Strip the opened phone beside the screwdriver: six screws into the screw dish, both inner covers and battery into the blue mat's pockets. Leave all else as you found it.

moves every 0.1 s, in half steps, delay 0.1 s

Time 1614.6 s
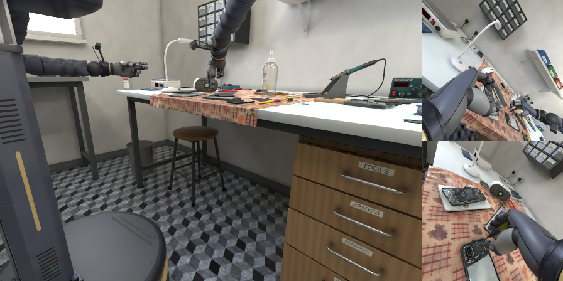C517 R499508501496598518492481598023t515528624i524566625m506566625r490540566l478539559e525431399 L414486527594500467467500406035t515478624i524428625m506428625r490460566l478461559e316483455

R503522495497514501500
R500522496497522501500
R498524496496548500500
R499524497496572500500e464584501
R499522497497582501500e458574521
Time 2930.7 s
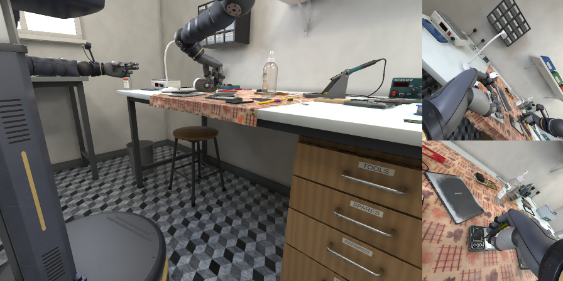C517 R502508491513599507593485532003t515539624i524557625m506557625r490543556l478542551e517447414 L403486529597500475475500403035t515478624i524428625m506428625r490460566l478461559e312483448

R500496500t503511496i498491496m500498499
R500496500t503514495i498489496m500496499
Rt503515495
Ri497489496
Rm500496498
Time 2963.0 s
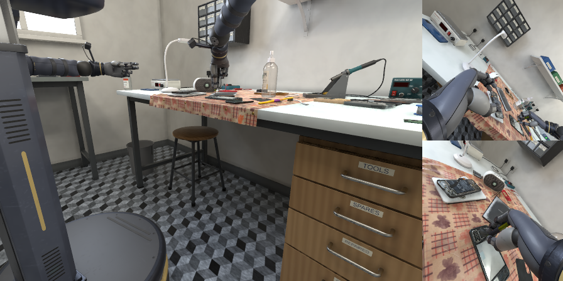C517 R503508491499599516505484599002t515539624i524557626m506555624r490543556l478542551e529427393 L403486529597500475475500403035t515478624i524428625m506428625r490460566l478461559e312483448

hold
R501510498t501508497i499495498m500497498
R501508498t499500500i500499500m500499500
Rt500499500i500502500m500502500
R501508498498502499500t500498500i500503500m500503500
R498508499498518499500t500497500i500504500m500504500
R498508499499538502500t500492500i500507499m500508500r500499502l500499501e492532505
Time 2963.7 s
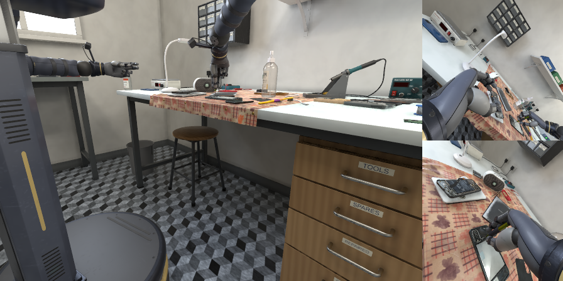C517 R503508491500599515505485599007t515537624i524559626m506557624r490543556l478542551e529427393 L403486529597500475475500403035t515478624i524428625m506428625r490460566l478461559e312483448

R498508499499558502500m500509500r500498505l500500503e489540514
R497508501498572499500i499504500m501506501r500499504l500499503e482550531
R494508501498578499500r500497504l501498506e477550550
R494508501500580500500r500498504e472546563
R497508501500580500500t500499501l500500503e464546570
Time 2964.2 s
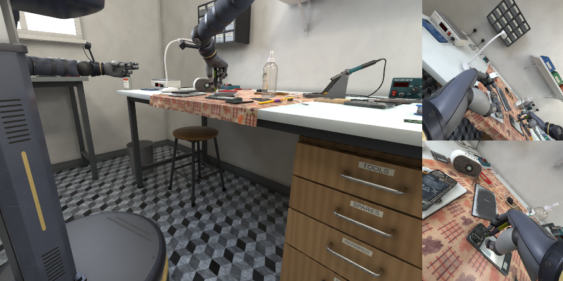C517 R503508491507599513556485581022t515529624i524566625m506566625r490541561l478540555e526437399 L403486529597500475475500403035t515478624i524428625m506428625r490460566l478461559e312483448

R499508502498580499500l500500502e458546573
R498508503498580499500r500500502e451544576
R495508504498578499500e449538572
R496508502497566501500l501500501
R499508502497548501500r500501501
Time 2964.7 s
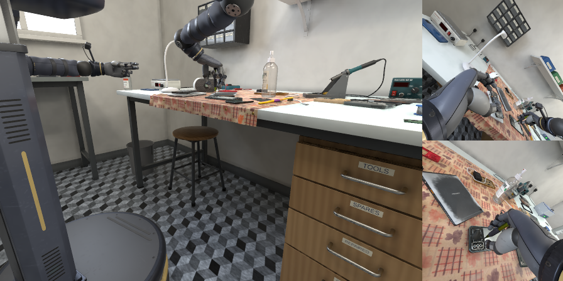C517 R502508491514599505597485521023t515528625i523566626m507566625r490539565l478539559e515448417 L403486529597500475475500403035t515478624i524428625m506428625r490460566l478461559e312483448

R500508500498526499500
R501508498500510500500
hold
hold
hold
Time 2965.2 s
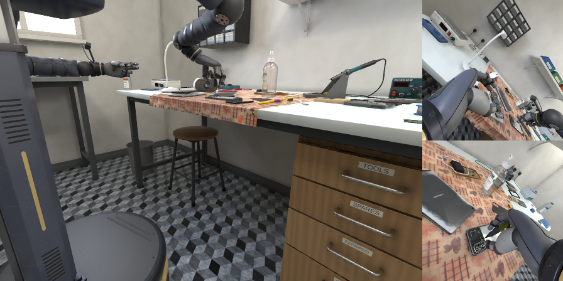C517 R502508492515599502599485498023t515528625i523566626m507566625r490540566l479539560e510451423 L403486529597500475475500403035t515478624i524428625m506428625r490460566l478461559e312483448

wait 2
Rt500506500i500494500m500495500
hold
Rt500506500i500494500m500495500
Rt500506500i500494500m500494500
Rm500495500
Rt500502499i500498499m500499499
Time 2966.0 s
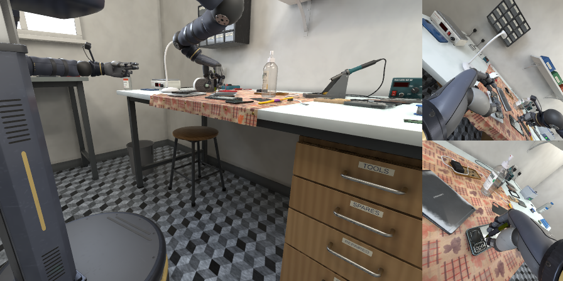C517 R502508492515599502599485498008t515536625i524559626m507559626r490540566l479539560e510451423 L403486529597500475475500403035t515478624i524428625m506428625r490460566l478461559e312483448

R498508499t501508497i499496498m499498498r500500499l500500499
Rt501514495i499493497m499496497r500500497l500500497
R498510499t502515494i498492497m499494497
R501516498t502515494i498491497r500500497
R502518497497498501500t502516494i498489496m500495498r500500497l501501498
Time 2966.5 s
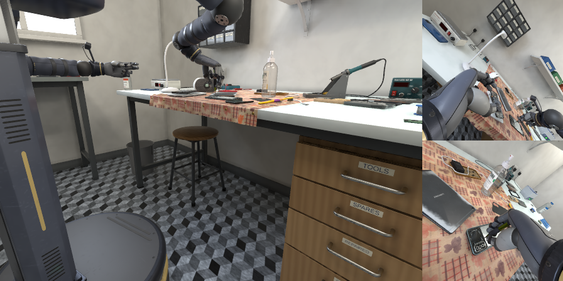C517 R502508492515599502599485498004t515539624i524558625m506556624r490540563l479539557e510451423 L403486529597500475475500403035t515478624i524428625m506428625r490460566l478461559e312483448

R500518496497494501500l501501498
R502518497499488502500r500500497l501501498
R503518495499484502500l500500498
R502518494497482501500r500501497l500500498
R502518494497480501500
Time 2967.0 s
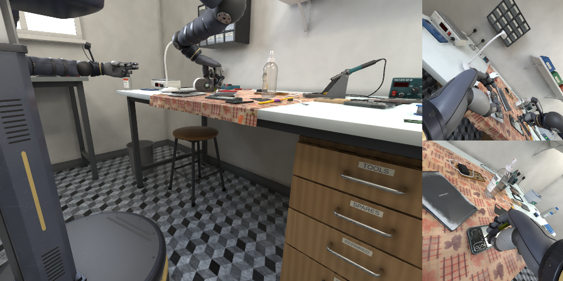C517 R502508491515599504598484508003t515539624i524557625m506556624r490540559l479540554e511451421 L403486529597500475475500403035t515478624i524428625m506428625r490460566l478461559e312483448

R503518495499476502500m500496499r500501498l500501498
R504518493497472501500e521486475
R502518494497468501500
R502518494496466502500r500501499l500501499
R504518493496466502500
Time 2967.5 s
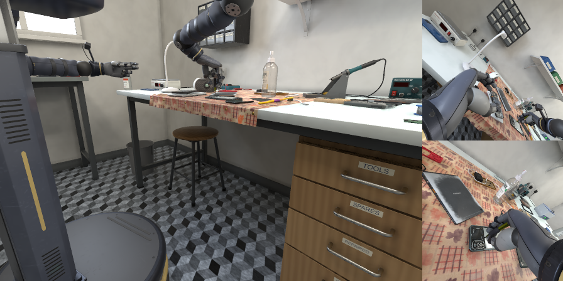C517 R502508491515599507593484533003t515539624i524558625m506556624r490541557l478541552e516447415 L403486529597500475475500403035t515478624i524428625m506428625r490460566l478461559e312483448

R504518493497466501500
R502518494497466501500i497489496r499501499
R502518494497466501500
R504518493499466502500e518482469
R504518493498466503500
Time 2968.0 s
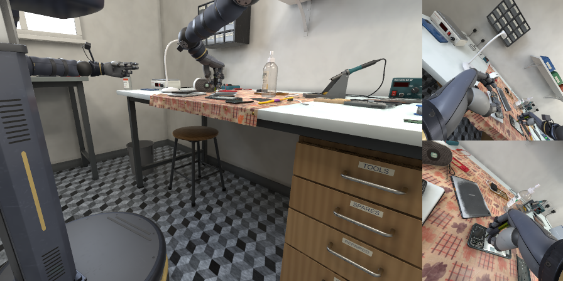C517 R502508491512599511578484561003t515539624i524558625m506556624r490542556l478542551e521444407 L403486529597500475475500403035t515478624i524428625m506428625r490460566l478461559e312483448

R503518495496466502500
R503518495497464501500
R503518495497464501500
R503518495497466501500
R503518495497466501500
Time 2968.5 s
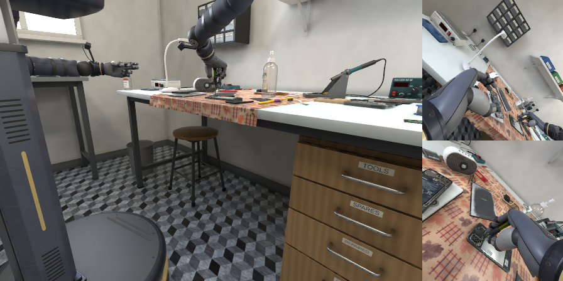C517 R503508491508599514554484583003t515539624i524558625m506556624r490543556l478542551e526438399 L403486529597500475475500403035t515478624i524428625m506428625r490460566l478461559e312483448

R505518496497466501500e509482479
R505518496496468502500e507482485
R505518496496468502500e506484487
R505516496499470502500e505484492
R505516496499474502500
